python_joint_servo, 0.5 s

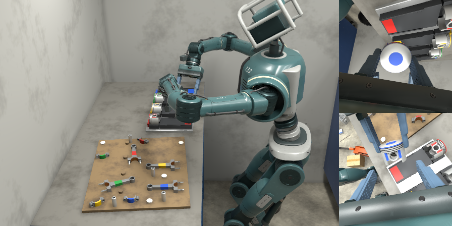R joints 84 49 -75 120 98 -61 -11, 408 -50 180, 11 63 -77, 98 -18 0, 80. L joints 101 41 -101 108 122 -51 125, 420 21 155, -7 -64 -77, 95 -29 14, 57. Torso joints 390. Base. Camera 16 1644 1025, 24 -84 -48, -97 -25 -4
right.servo_j([1.458, 0.862, -1.316, 2.093, 1.714, -1.071, -0.188])
right.gripper.move(0.080)
left.servo_j([1.757, 0.714, -1.771, 1.878, 2.124, -0.884, 2.188])
left.gripper.move(0.057)
torso.move(0.390)
base.move(0.000, 0.000, 0.000)

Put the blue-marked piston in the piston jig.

right.servo_j([1.456, 0.844, -1.322, 2.107, 1.693, -1.063, -0.158])
left.servo_j([1.755, 0.709, -1.771, 1.901, 2.119, -0.861, 2.219])
left.gripper.move(0.047)
